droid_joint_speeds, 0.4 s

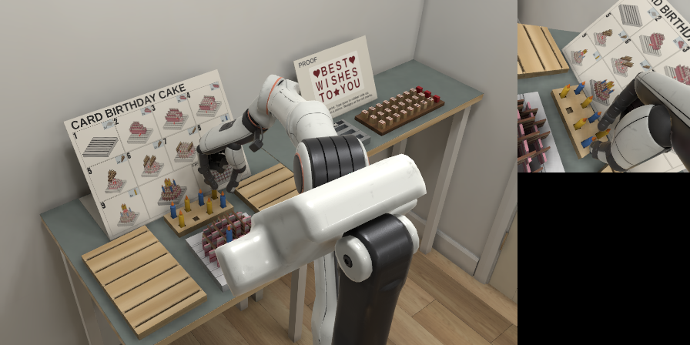R joints 27 26 85 21 68 -99, 679 -169 88, -1 1 -100, 81 59 -1, 7, tips 21 46 177, 22 87 178, 8 62 105, -14 58 93, -30 55 85. Torso joints 349. Base. Camera -234 387 973, 63 -46 -62, -59 -81 0

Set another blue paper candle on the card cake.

[0.00, 0.01, 0.02, 0.02, -0.03, -0.01, 0.95, 0.000, 0.000, 0.000, 0.000, 0.000, 0.000, 0.000, 0.000, 0.000, 0.000, 0.000, 0.000, 0.000, 0.000, 0.000, 0.000, 0.000, 0.000, 0.000]
